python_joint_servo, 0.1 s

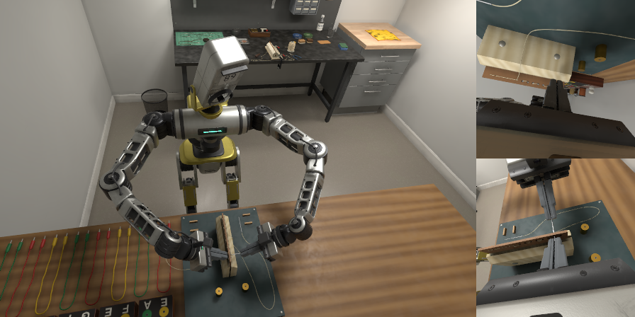R joints 84 29 -86 68 -53 61 -62, 558 -27 957, 1 77 -64, 100 -1 0, 1. L joints 96 30 -111 66 -21 56 97, 559 47 956, -1 -82 -58, 100 -2 0, 1. Torso joints 365. Base. Camera 915 -106 1808, -67 19 -72, 20 98 7
right.servo_j([1.475, 0.511, -1.493, 1.188, -0.916, 1.059, -1.090])
right.gripper.move(0.001)
left.servo_j([1.681, 0.522, -1.937, 1.145, -0.361, 0.977, 1.694])
left.gripper.move(0.001)
torso.move(0.365)
base.move(0.000, 0.000, 0.000)

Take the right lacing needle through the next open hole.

right.gripper.move(0.000)
left.gripper.move(0.011)
